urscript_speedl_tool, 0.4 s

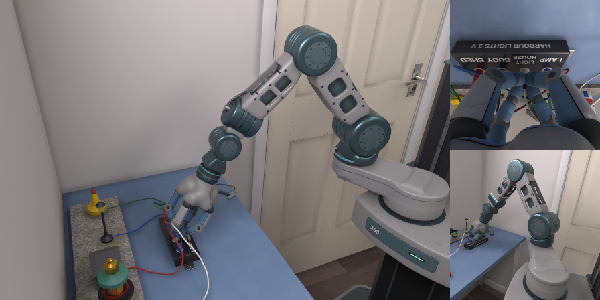R -113 638 725, -45 87 -20, -29 -36 -89, 4, tips 0 -10 157, 10 0 157, 0 13 158, -14 0 158. Camera 699, 1 48 87, 100 -1 0

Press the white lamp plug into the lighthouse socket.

speedl(in_tool([-0.004, 0.005, -0.012, 0.00, 0.00, 0.00]), a=5)
rq_move(202)
set_thumb([0.000, -0.053, 0.010])
set_index([0.073, 0.000, 0.014])
set_middle([0.000, 0.070, 0.015])
set_ring([-0.068, 0.000, 0.017])
